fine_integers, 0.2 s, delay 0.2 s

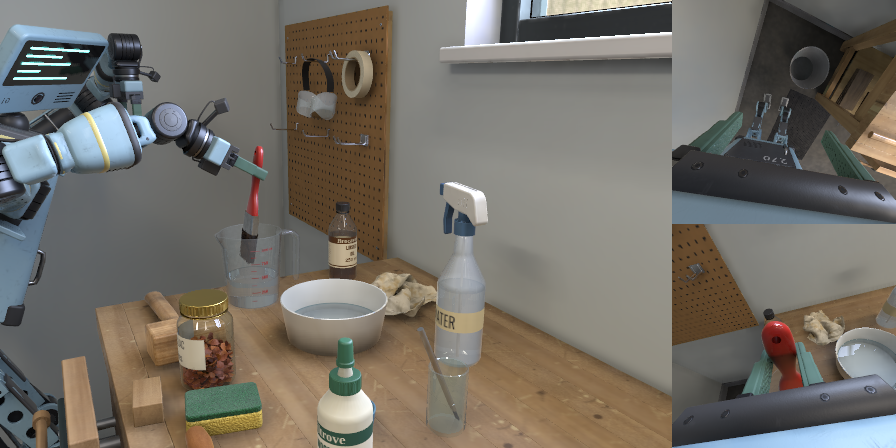R 444 -600 284, 85 -14 -51, -16 -99 0, 32. L 365 -27 342, 0 0 -100, 0 -100 0, 110. Camera -108 -1638 480, 57 78 -25, 81 -59 0
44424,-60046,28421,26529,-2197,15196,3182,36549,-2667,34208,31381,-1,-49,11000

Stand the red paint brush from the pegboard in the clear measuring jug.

45527,-60161,22584,27139,-2235,14133,5,36512,-2653,34208,31380,0,-47,11000
